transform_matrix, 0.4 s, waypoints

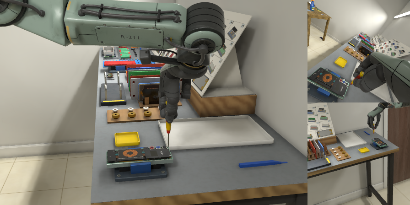R 636 -219 140, -1 12 -99, 43 90 10, 1, tips 21 45 148, 31 66 151, 8 63 149, -14 51 70. Base. Camera 245 -787 425, 49 80 -35, 85 -52 0
matrix: -0.903 0.429 -0.009 0.636 0.425 0.898 0.117 -0.219 0.058 0.102 -0.993 0.140; gripper: 0.001; thumb: 0.021 0.045 0.148; index: 0.031 0.066 0.151; middle: 0.008 0.063 0.149; ring: -0.014 0.051 0.070
base: 0.000 0.000 0.000

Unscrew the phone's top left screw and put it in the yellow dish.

matrix: -0.693 0.720 0.034 0.633 0.719 0.687 0.109 -0.217 0.056 0.100 -0.993 0.144; gripper: 0.000; thumb: 0.022 0.050 0.147; index: 0.029 0.060 0.149; middle: 0.008 0.063 0.150
